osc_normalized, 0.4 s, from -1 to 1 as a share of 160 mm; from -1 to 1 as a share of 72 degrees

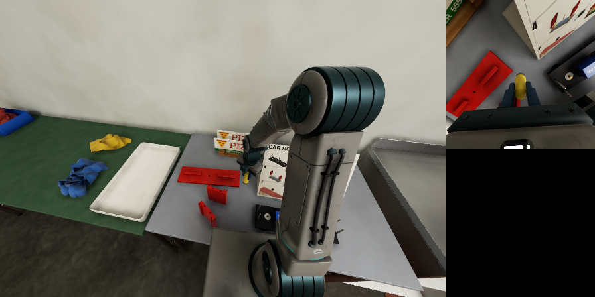R 420 88 155, -1 0 -100, -64 -77 0, 22. Base. Camera 3 159 782, 68 8 -73, 11 -99 0

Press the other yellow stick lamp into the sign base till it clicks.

[-0.293, -0.561, 0.091, -0.007, -0.003, 0.054, 1.00, 0.000, 0.000, 0.000]
